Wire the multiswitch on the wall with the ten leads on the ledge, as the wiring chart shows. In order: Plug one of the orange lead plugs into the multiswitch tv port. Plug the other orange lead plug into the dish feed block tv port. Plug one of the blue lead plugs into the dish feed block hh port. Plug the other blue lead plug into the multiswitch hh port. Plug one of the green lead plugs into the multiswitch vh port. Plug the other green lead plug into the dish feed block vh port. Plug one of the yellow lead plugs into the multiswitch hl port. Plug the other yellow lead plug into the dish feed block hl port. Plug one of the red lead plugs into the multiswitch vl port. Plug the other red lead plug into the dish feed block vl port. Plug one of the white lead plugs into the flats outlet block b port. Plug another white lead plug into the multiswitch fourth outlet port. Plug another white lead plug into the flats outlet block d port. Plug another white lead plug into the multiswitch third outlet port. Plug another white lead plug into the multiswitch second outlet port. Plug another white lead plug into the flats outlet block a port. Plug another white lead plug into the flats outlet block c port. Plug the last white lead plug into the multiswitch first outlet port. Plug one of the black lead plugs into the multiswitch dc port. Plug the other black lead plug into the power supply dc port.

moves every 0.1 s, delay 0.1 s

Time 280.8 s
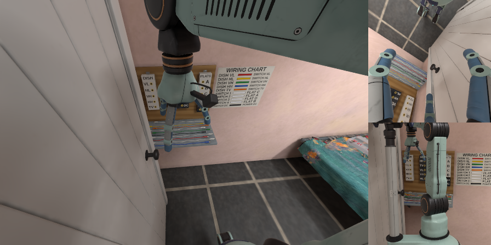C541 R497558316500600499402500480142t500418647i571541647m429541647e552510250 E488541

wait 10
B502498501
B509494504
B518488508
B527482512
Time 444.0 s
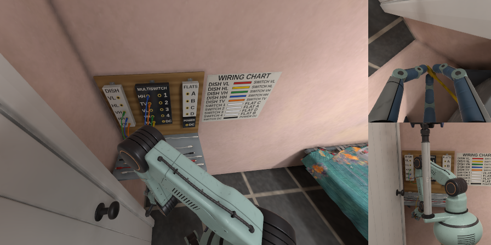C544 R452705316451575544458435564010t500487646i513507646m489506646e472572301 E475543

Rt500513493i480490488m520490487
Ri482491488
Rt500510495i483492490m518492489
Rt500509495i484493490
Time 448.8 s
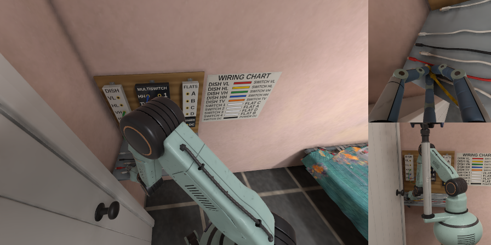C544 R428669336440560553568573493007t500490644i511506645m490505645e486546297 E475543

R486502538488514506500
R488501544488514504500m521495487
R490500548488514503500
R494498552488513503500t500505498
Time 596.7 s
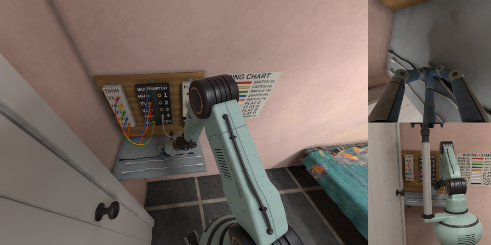C544 R466670361433572517570570483000t500492644i506503643m493503643e519543321 E475543

Rt500497502i503502502m498502502
Rt500500501i500500501m501501500
Rt500501500i499500500m501500500
Rt500499501i501501502m497503503
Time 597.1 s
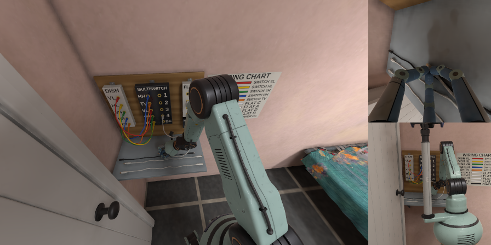C544 R466670361433572517570570483002t500490646i508504645m493503645e519543321 E475543

R500501502i502501501m496503503
R500500504m495504503
R501501506m495505503
R501501507
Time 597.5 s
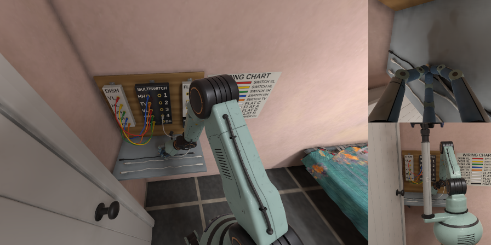C544 R466670362432572517570570483005t500489647i510505646m491503646e520544322 E475543

R501501508m498506502
R502501508m499507502
R502501509
R502501508m500508502
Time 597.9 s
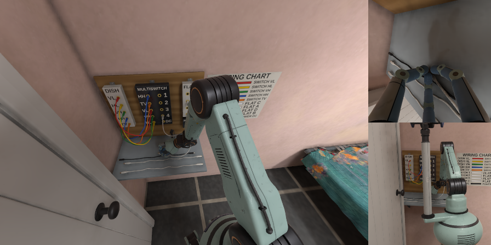C544 R466670365432572517570570483007t500489647i510505646m489503647e521544323 E475543

R501501507
R500500505t500496500i504502501m496506501
R500499503m495503500
R501498501t500495500i505503500m496499499
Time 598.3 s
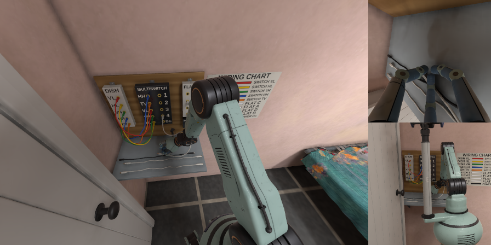C544 R467670367433572517570570483013t500487647i511506647m488511648e521545323 E475543

R501497500t500496500i504503500
R501497499m499498499
Rm499499499
R501500500
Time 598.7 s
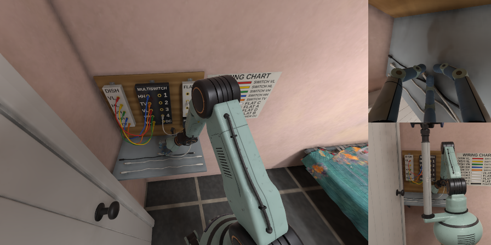C544 R467669367433572517570570483020t500482647i516509647m485510647e521544322 E475543

hold
hold
hold
R499498499i499499500m501500500
R498496498t500501500m501499500
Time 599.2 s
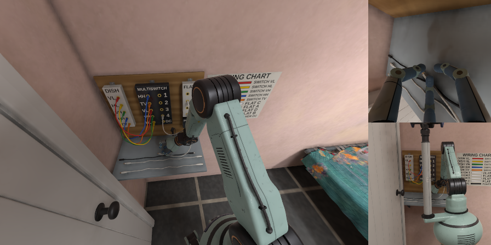C544 R467669367433572517570570483021t500482647i516509647m484509647e521544322 E475543

R496497495t500506498i493496497m506496497
R493499491t500503500i497499500m502498500
R491500489t500506497i492495496m507496496
R491500489t500499500i501501500m498501501
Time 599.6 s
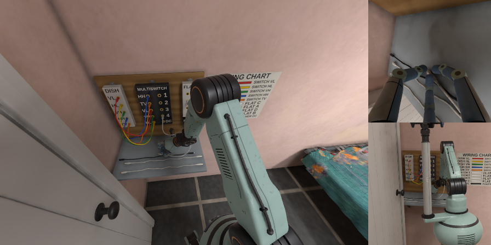C544 R464668364433572517570569483011t500486646i511507646m488507645e520543321 E475543

R493502492t500499501i502501501m499501502
R495504495m497502502
R498505497t500499501
R499505499t500501500i500499500m501500500
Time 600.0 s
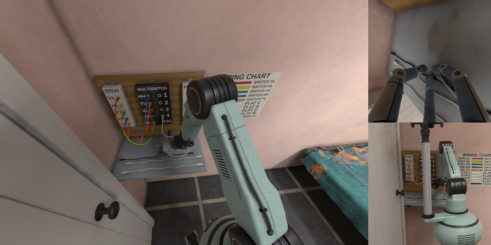C544 R462669361433572517570569483014t500485647i513508647m487508646e518543320 E475543

R500504500t500504498i495497498m506497498
R500503500t500504500i497498500m503498500
Rt500507497i492495496m508495496
R500501500t500501501i500500501m500500501
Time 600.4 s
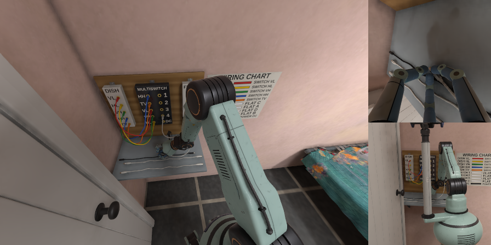C544 R462671361433572517570570483005t500489646i509505646m491505645e517544321 E475543

R500501500t500505497i492496496m508496496
Rt500510494i485493491m514492491
Rt500498501i501502501m499502501
Ri502504502m498504502
Rm497504503
